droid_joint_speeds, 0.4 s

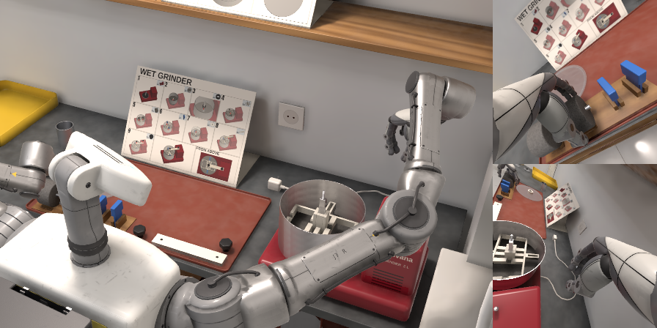R joints 84 58 -49 57 106 -85 -38, 775 -353 320, 0 0 -100, 53 85 0, 20, tips 16 33 134, 26 69 135, 7 69 135, -11 43 72. L joints 8 102 -39 130 37 -40 73, 493 472 61, -2 0 -100, -100 -7 2, 85, tips 10 -1 134, 25 -102 135, 7 -102 135, -11 -44 71. Torso joints 707. Base. Camera -511 -596 1197, 72 37 -59, 46 -89 1

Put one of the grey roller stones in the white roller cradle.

[0.00, 0.00, 0.00, 0.00, 0.00, 0.00, 0.00, 0.81, 0.000, 0.000, 0.000, 0.000, 0.000, 0.000, 0.000, 0.000, 0.000, 0.000, 0.000, 0.000, 0.00, 0.00, 0.00, 0.00, 0.00, 0.00, 0.00, 0.29, 0.003, -0.012, 0.000, 0.000, 0.017, 0.000, 0.000, 0.018, 0.000, 0.000, 0.000, 0.000, 0.000, 0.000, 0.000, 0.000]
